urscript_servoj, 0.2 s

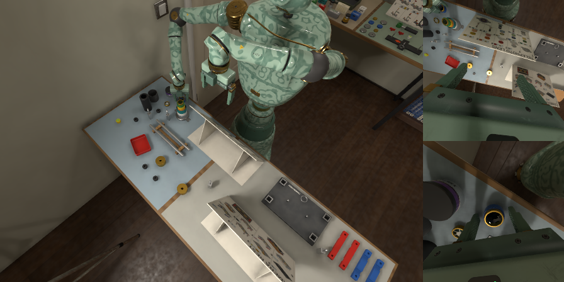R joints 70 67 -117 99 81 -52 17, 328 -398 796, -1 1 -100, -66 75 1, 64. L joints 126 3 -101 65 163 -119 101, 475 -3 1294, 0 0 -100, 0 100 0, 110. Torso joints 410. Base. Camera 924 343 1941, -38 -30 -87, -66 75 2
servoj([1.2215, 1.1631, -2.0461, 1.7341, 1.4138, -0.9057, 0.2917]) # right
rq_move(108) # right
servoj([2.2041, 0.0609, -1.7554, 1.1309, 2.8474, -2.0819, 1.7584]) # left
rq_move(0) # left
set_torso([0.410])
set_base([0.000, 0.000, 0.0000])

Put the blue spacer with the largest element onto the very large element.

servoj([1.2227, 1.1632, -2.0456, 1.7331, 1.4173, -0.9073, 0.2893]) # right
rq_move(122) # right
